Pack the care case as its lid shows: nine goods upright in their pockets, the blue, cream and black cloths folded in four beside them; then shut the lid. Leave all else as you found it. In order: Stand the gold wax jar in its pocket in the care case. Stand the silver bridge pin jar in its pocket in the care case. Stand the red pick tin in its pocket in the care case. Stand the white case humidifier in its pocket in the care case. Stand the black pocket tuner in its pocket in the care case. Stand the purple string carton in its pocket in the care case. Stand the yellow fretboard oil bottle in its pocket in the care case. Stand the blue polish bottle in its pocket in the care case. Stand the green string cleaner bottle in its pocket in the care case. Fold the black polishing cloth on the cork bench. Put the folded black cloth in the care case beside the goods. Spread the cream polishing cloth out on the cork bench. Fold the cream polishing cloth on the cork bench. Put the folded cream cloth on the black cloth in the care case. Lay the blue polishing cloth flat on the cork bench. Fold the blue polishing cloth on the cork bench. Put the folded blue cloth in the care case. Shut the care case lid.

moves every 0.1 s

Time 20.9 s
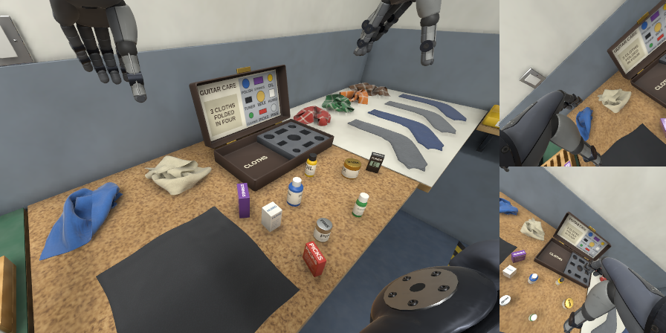C536 R563517356500600500443500582096t515488623i521606624m504606625r487607622l472604602e613521290 L456523333500600500557500418096t515512623i521394624m504394625r487393622l472396602e421505255 E465536

hold
E508500
E527501
E556503
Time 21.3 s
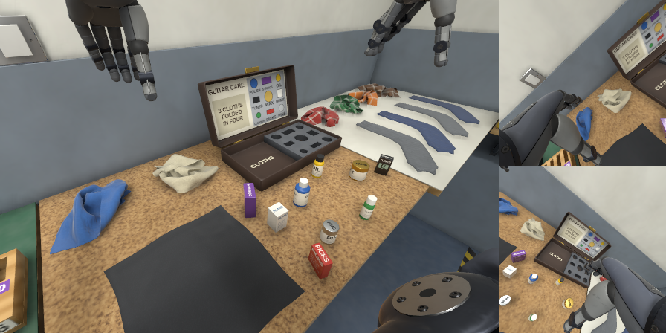C536 R571517352500600500448500585096t515488623i521606624m504606625r487607622l472604602e617521283 L462523335500600500552500415096t515512623i521394624m504394625r487393622l472396602e423505260 E469536

E588504
E617506
E640507
E655508
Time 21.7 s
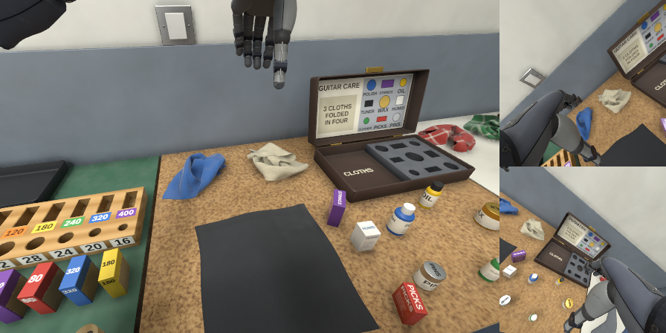C538 R622516304500600500495500600096t515488623i521606624m504606625r487607622l472604602e630521222 L518523340500600500506500400096t515512623i521394624m504394625r487393622l472396602e448505293 E497537

E660508
E657507
E644507
E622506
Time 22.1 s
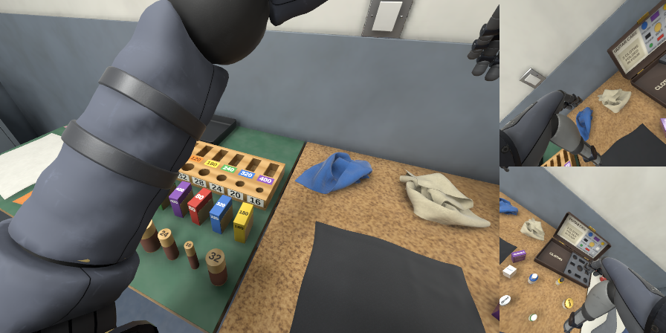C540 R644515214500600500557500582096t515488623i521606624m504606625r487607622l472604602e600520144 L584522306500600500443500418096t515512623i521394624m504394625r487393622l472396602e499504311 E535539

E593505
E559503
hold
hold
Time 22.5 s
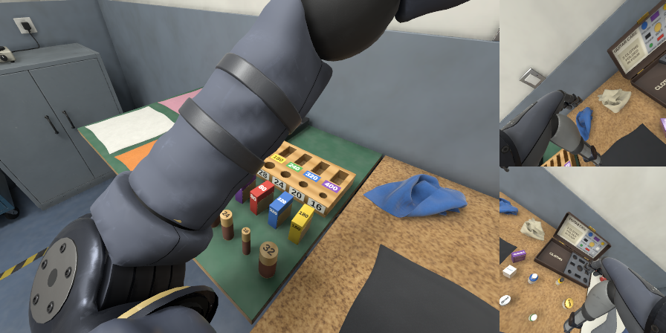C540 R636515178500600500576500565096t515488623i521606624m504606625r487607622l472604602e575520122 L602522282500600500424500435096t515512623i521394624m504394625r487393622l472396602e521504309 E549540

hold
hold
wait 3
R500498500 L500498500
R500494500e500494500 L500494500e500494500
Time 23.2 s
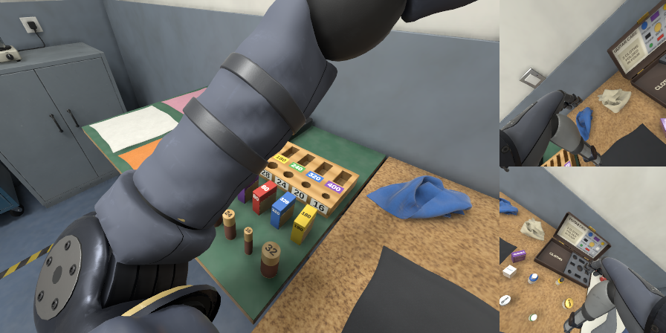C541 R636515177500600500577500564096t515488623i521606624m504606625r487607622l472604602e574519121 L602521281500600500424500436096t515512623i521394624m504394625r487393622l472396602e522504309 E550540

R499489500e500489500 L499489500e500488501
R499484500e500484499 L499484500e500483501
R499479500e500480500 L499480500e500480500
R500474500e500475502 L500475500e500477498
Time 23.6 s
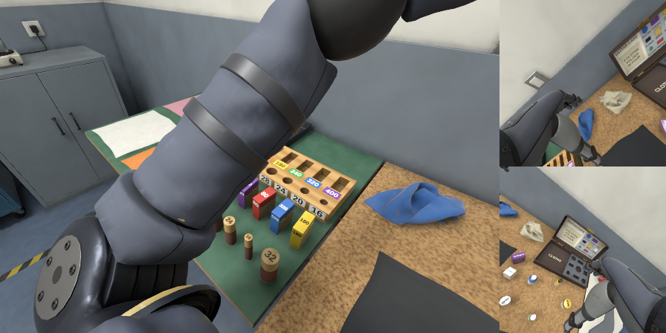C541 R635515177500600500577500564096t515488623i521606624m504606625r487607622l472604602e574519121 L602521281500600500424500436096t515512623i521394624m504394625r487393622l472396602e522504309 E550540

R500473500e499473503 L500472500e500476497
R500476500e500476501 L500475500e500478498
R500479501e500479500 L500478500e500479500
R500479501e500480500 L500479500e500479501
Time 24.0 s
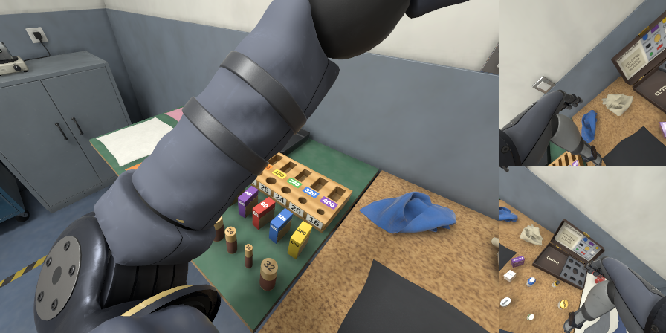C541 R636513177500600500577500564096t515488623i521606624m504606625r487607622l472604602e574518122 L602520281500600500424500436096t515512623i521394624m504394625r487393622l472396602e522503308 E550540

R500478500e500479500 L500479501e500478501
R499478500e500478500 L499478501e500478500
R499479500e500480500 L499479500e500479500
R499480500e500481499 L500480500e500480500
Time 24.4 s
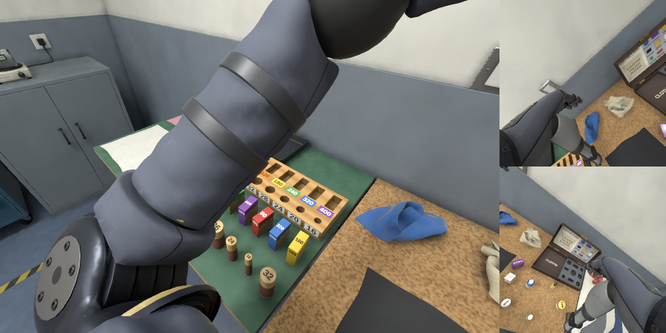C541 R635513177500600500577500564096t515488623i521606624m504606625r487607622l472604602e574518122 L602520281500600500424500435096t515512623i521394624m504394625r487393622l472396602e522503308 E550540

R500480500e500480500 L500480500e500480500
R500480500e500480500 L500480500e500480500
R500479500e500479500 L500480500e500480500
R500479500e500479500 L500479500e500479500
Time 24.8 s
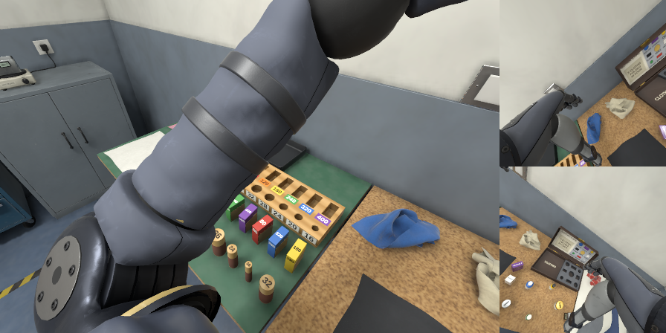C541 R635513177500600500577500564096t515488623i521606624m504606625r487607622l472604602e574518122 L602520281500600500424500436096t515512623i521394624m504394625r487393622l472396602e522503308 E550540

R500479501e500479500 L499479500e500479500
R500480501e500480500 L499480500e500479501
R499480500e500480499 L500480500e500479501
R499479500e500479499 L500479501e500478500
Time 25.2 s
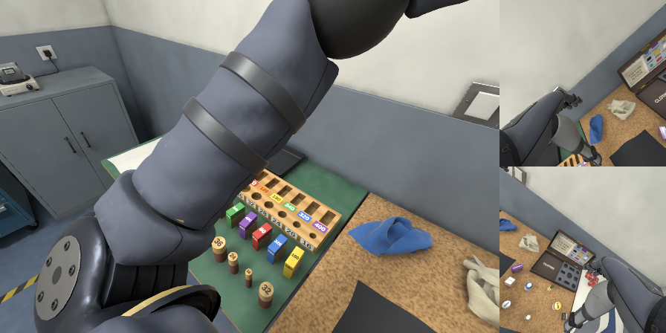C541 R635513177500600500577500564096t515488623i521606624m504606625r487607622l472604602e574518122 L602520281500600500424500436096t515512623i521394624m504394625r487393622l472396602e522503308 E550540

R500478500e500478500 L500478500e500479500
R500478500e500479500 L500478500e500479500
R500481500e501482499 L500481500e500480502
R500487500e501486497 L499486500e500482504
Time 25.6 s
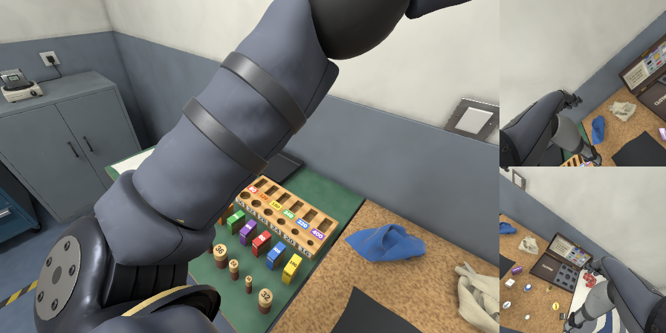C541 R635514177500600500577500564096t515488623i521606624m504606625r487607622l472604602e574519121 L602520281500600500424500436096t515512623i521394624m504394625r487393622l472396602e522503308 E550540

R500492500e501492498 L500492500e500489503
hold
hold
hold
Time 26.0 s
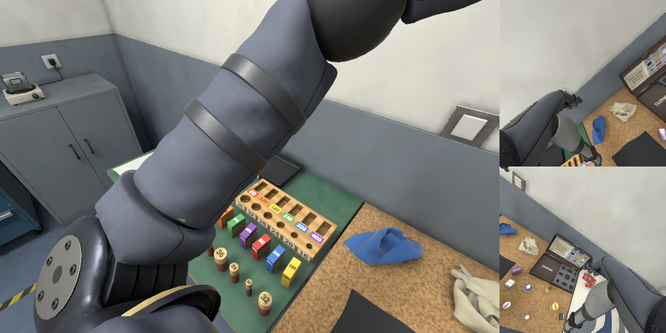C541 R636515177500600500577500564096t515488623i521606624m504606625r487607622l472604602e575520121 L602522281500600500424500436096t515512623i521394624m504394625r487393622l472396602e522504309 E550540

L499499500
hold
B500500501
B499500505
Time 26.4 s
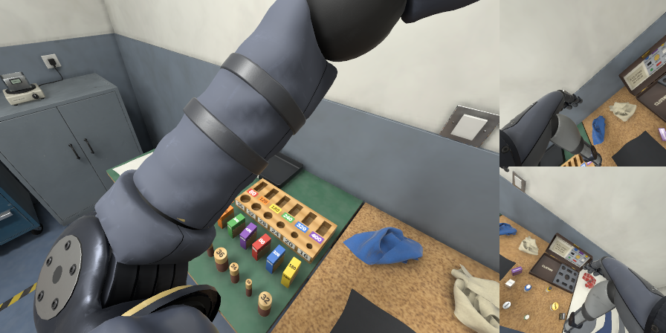C541 R636515177500600500577500564096t515488623i521606624m504606625r487607622l472604602e575520121 L602522281500600500424500436096t515512623i521394624m504394625r487393622l472396602e522504309 E550540

B498500511
B498500519
B497500526
R499499502 L499500502 B496500533
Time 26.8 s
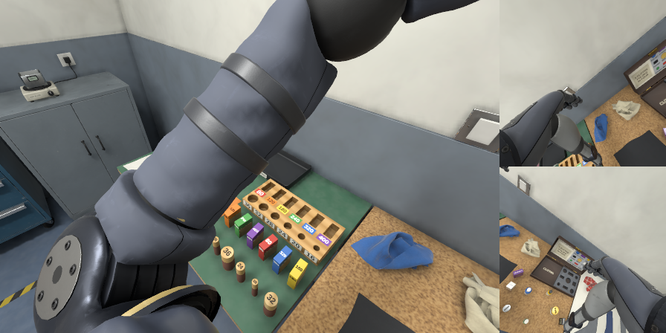C540 R636515177500600500577500564096t515488623i521606624m504606625r487607622l472604602e574520121 L602522281500600500424500436096t515512623i521394624m504394625r487393622l472396602e522504309 E550540

L499500502 B494500540
R499500501 B494500546
R499500501 B493500552
B492500557
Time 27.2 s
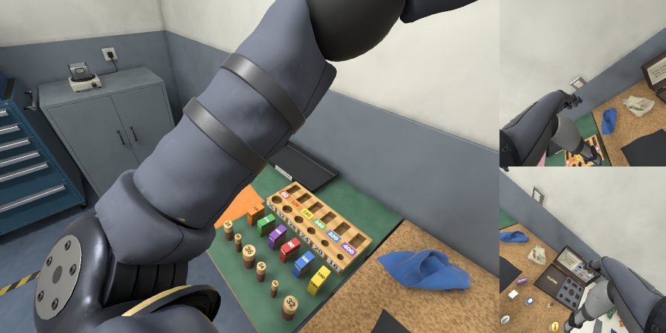C540 R635515177500600500577500564096t515488623i521606624m504606625r487607622l472604602e575520121 L602522281500600500424500436096t515512623i521394624m504394625r487393622l472396602e522504309 E550540

B491500563
R500499501 L499499501 B491499568
B490499572
B490499575
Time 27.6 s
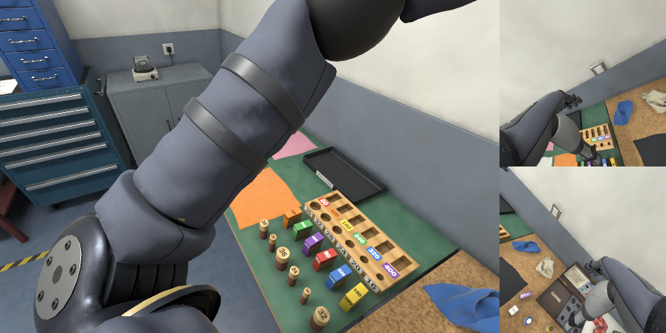C541 R636515177500600500577500564096t515488623i521606624m504606625r487607622l472604602e574519121 L602522281500600500424500436096t515512623i521394624m504394625r487393622l472396602e522504309 E550540

L499500501 B489499578
B489499582
B489499584
B489499585
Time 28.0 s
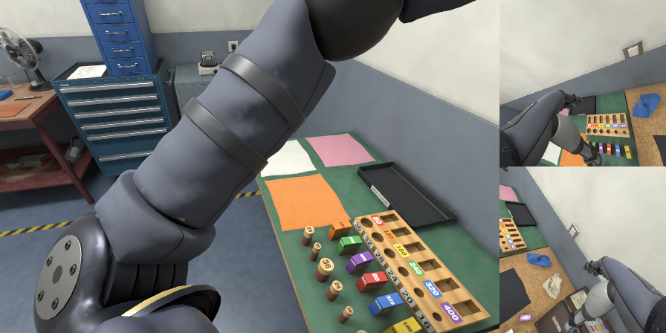C540 R636515177500600500577500564096t515488623i521606624m504606625r487607622l472604602e575519121 L602522282500600500424500436096t515512623i521394624m504394625r487393622l472396602e522504309 E550540

B488499586
B488499586
B488499586
B488499585
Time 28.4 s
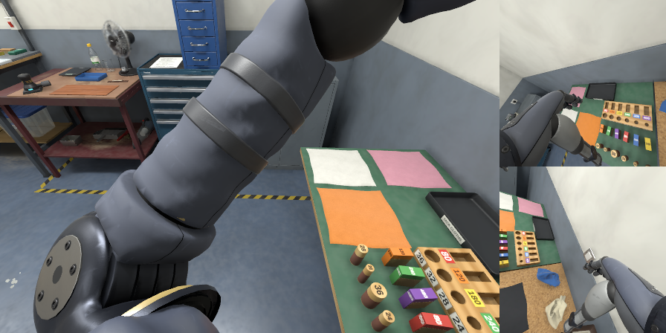C541 R636515177500600500577500564096t515488623i521606624m504606625r487607622l472604602e575519121 L602522282500600500424500436096t515512623i521394624m504394625r487393622l472396602e522504309 E550540

B489499584
B489499581
B490499578
B490499575
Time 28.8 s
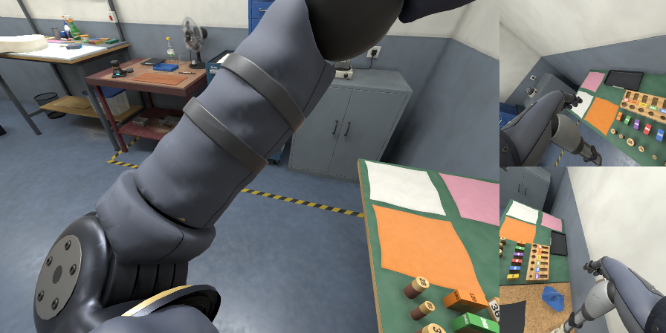C541 R636515177500600500577500564096t515488623i521606624m504606625r487607622l472604602e575519121 L602522282500600500424500436096t515512623i521394624m504394625r487393622l472396602e522504309 E550540

B490499572
B491499567
B492499562
L500500499 B492499556
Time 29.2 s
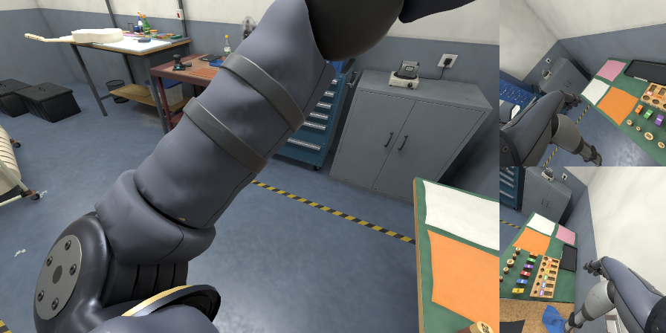C541 R636515177500600500577500564096t515488623i521606624m504606625r487607622l472604602e575519121 L602522282500600500424500436096t515512623i521394624m504394625r487393622l472396602e522504309 E550540

B493499551
R499500499 B494499545
B495499539
B496499532
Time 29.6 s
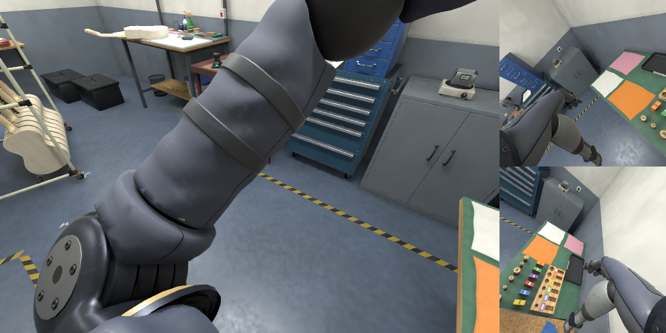C541 R636515177500600500577500564096t515488623i521606624m504606625r487607622l472604602e575519121 L602522281500600500424500436096t515512623i521394624m504394625r487393622l472396602e522504309 E550540

R500500499 L500500499 B497499525
B497500518
B498500511
R499500498 L500499498 B498500505
